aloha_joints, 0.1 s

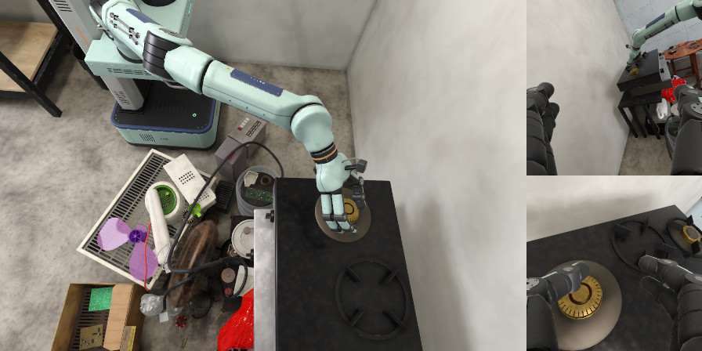R joints 47 54 42 46 105 -48 -48, 788 -809 820, 54 -57 -63, -55 -80 25, 67, tips 0 -44 177, 15 42 178, -15 49 178. L joints -16 13 -21 126 71 74 -95, 557 37 1011, 39 -92 -7, -86 -34 -38, 152, tips 0 92 177, 15 -91 178, -15 -91 178. Torso joints 287. Camera 533 -1012 1481, 2 41 -91, 100 5 5
[-0.281, 0.219, -0.364, 2.192, 1.241, 1.299, -1.651, 1.00, 0.000, 0.092, 0.177, 0.015, -0.091, 0.178, -0.015, -0.091, 0.178, 0.826, 0.936, 0.728, 0.802, 1.838, -0.829, -0.843, 0.44, 0.000, -0.044, 0.177, 0.015, 0.042, 0.178, -0.015, 0.049, 0.178, 0.287]

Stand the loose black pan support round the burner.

[-0.282, 0.219, -0.364, 2.192, 1.242, 1.298, -1.651, 1.00, 0.000, 0.092, 0.177, 0.015, -0.091, 0.178, -0.015, -0.091, 0.178, 0.855, 0.930, 0.628, 0.865, 1.588, -0.627, -0.741, 0.31, 0.000, -0.032, 0.177, 0.015, 0.030, 0.178, -0.015, 0.037, 0.178, 0.287]
